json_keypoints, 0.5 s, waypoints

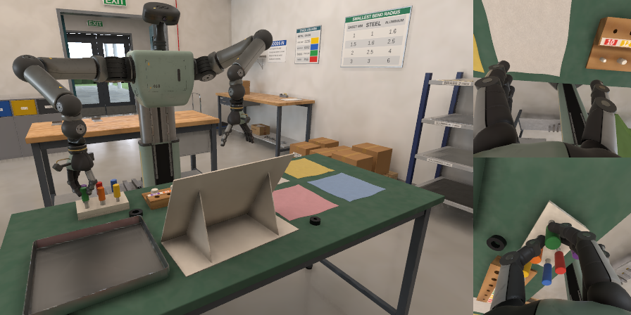R 455 -441 100, 0 0 -100, -78 -62 -1, 18, tips 0 -18 144, 23 3 145, 0 18 147, -23 82 143. L 427 228 195, 0 0 -100, 0 -100 0, 126, tips 0 76 145, 23 -74 147, 0 -74 147, -23 -74 147. Base. Camera 1600 -456 537, -82 48 -30, 50 86 0
{"right": {"points": [454.4, -441.4, 220.3, 469.9, -429.1, 100.4, 440.0, -452.8, 100.2], "thumb": [0.0, -17.7, 144.5], "index": [23.0, 2.8, 145.3], "middle": [0.0, 18.2, 146.7], "ring": [-23.0, 81.6, 143.2]}, "left": {"points": [427.5, 227.9, 315.2, 427.2, 154.9, 195.2, 427.1, 301.0, 195.3], "thumb": [0.0, 75.7, 144.9], "index": [23.0, -74.0, 146.6], "middle": [0.0, -74.0, 146.6], "ring": [-23.0, -74.0, 146.6]}, "base": [0.0, 0.0, 0.000]}

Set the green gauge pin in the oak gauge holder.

{"right": {"points": [454.3, -441.3, 246.0, 463.9, -433.7, 126.1, 445.6, -448.1, 125.9], "thumb": [0.0, -7.4, 141.5], "index": [23.0, -0.2, 144.3], "middle": [0.0, 7.2, 142.7], "ring": [-23.0, 77.6, 145.2]}, "left": {"points": [427.3, 227.9, 315.2, 427.1, 154.8, 195.2, 427.1, 300.9, 195.2]}, "base": [0.0, 0.2, 0.000]}
